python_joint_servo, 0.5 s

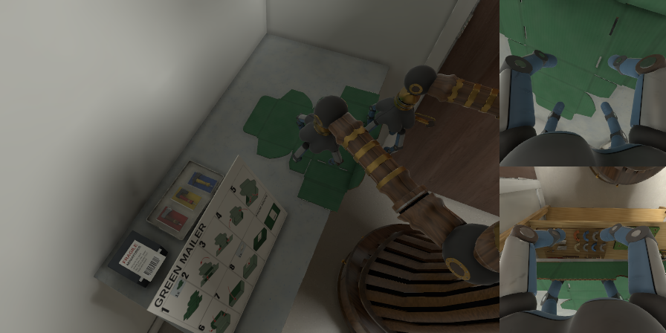R joints -8 -12 -5 99 0 -80 -51, 465 -140 21, 12 4 -99, 44 90 9, 94, tips 0 -57 179, 57 0 178, 0 57 179, -57 1 179. L joints -42 -1 29 96 11 -80 4, 580 78 88, 21 -24 -95, -96 12 -24, 130, tips 0 74 179, 75 0 179, 0 -75 179, -75 -1 179. Torso joints 652. Base. Camera 274 614 972, 40 -31 -86, -70 -71 -7
right.servo_j([-0.135, -0.205, -0.093, 1.728, -0.007, -1.400, -0.887])
right.gripper.move(0.094)
right.move_thumb(0.000, -0.057, 0.179)
right.move_index(0.057, 0.000, 0.178)
right.move_middle(0.000, 0.057, 0.179)
right.move_ring(-0.057, 0.001, 0.179)
left.servo_j([-0.726, -0.018, 0.501, 1.676, 0.196, -1.399, 0.064])
left.gripper.move(0.130)
left.move_thumb(0.000, 0.074, 0.179)
left.move_index(0.075, 0.000, 0.179)
left.move_middle(0.000, -0.075, 0.179)
left.move_ring(-0.075, -0.001, 0.179)
torso.move(0.652)
base.move(0.000, 0.000, 0.000)

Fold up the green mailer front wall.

right.servo_j([-0.131, -0.276, -0.075, 1.859, 0.004, -1.430, -0.912])
right.move_thumb(0.000, -0.056, 0.179)
right.move_ring(-0.057, 0.000, 0.179)
left.servo_j([-0.622, -0.122, 0.556, 1.671, 0.551, -1.079, 0.141])
left.move_thumb(0.000, 0.075, 0.179)
